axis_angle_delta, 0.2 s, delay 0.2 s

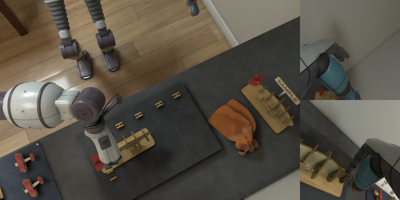R 816 3 943, 6 -20 -98, 99 15 3, 3, tips 22 42 153, 24 75 155, 9 55 93. L 566 401 1359, 90 37 -23, 38 -93 0, 119, tips 21 14 152, 30 -130 154, 6 -130 154. Camera 965 112 1984, -28 8 -96, 29 96 0

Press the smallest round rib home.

right position: 0.0 0.2 -0.4; rotation: -0.99 0.03 -0.14 0.2; gripper: 0.1; thumb: 0.0 0.1 0.0; index: 0.0 0.0 0.0; middle: 0.0 0.0 -0.2
left position: 0.1 0.2 -0.1; rotation: -0.85 0.37 0.37 0.1; thumb: 0.0 0.0 0.0
